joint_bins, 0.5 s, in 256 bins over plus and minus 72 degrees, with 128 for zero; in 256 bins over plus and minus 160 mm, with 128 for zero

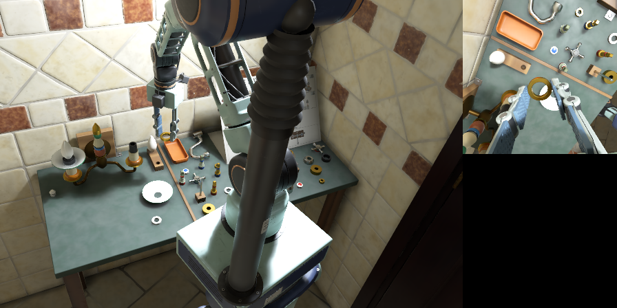R joints 2 40 -10 101 10 40 45, 526 -88 194, 0 0 -100, -89 -46 0, 39. Torso joints 423. Base. Camera -355 473 1049, 53 -52 -67, -64 -76 9

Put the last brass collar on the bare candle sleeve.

114 139 129 110 128 136 141 63 128 128 128 128
